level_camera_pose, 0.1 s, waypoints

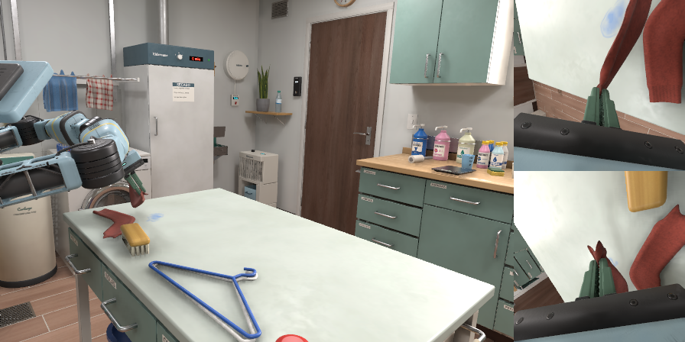R -367 307 1161, 44 86 25, -75 51 -43, 3. L -480 307 1360, 43 86 26, -75 51 -43, 3. Base. Camera 1300, 1 20 98, 100 -3 0
R408577540544586525425551457003 L380577590543586526425551457003 B500500500

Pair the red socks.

R408581538555577532433564461003 L381580588555577533433564462002
